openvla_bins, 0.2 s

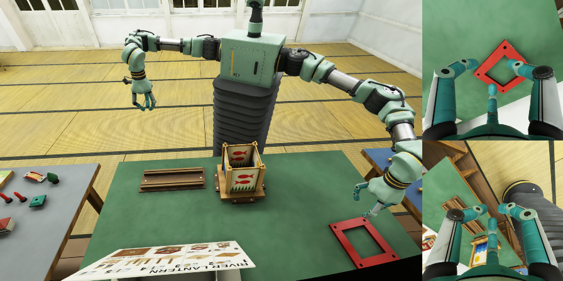R -309 -162 940, 0 74 67, 81 -40 43, 22, tips 0 -19 147, 17 9 146, -16 9 146. L 563 238 702, 0 74 68, 99 8 -8, 59, tips 0 37 146, 32 -19 146, -32 -18 146. Base. Camera 763, 0 -74 -67

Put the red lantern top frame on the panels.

128 128 128 128 128 128 40 128 128 128 128 128 128 128 128 128 142 147 140 129 123 124 106 128 128 128 128 128 128 128 128 128 128 128 128
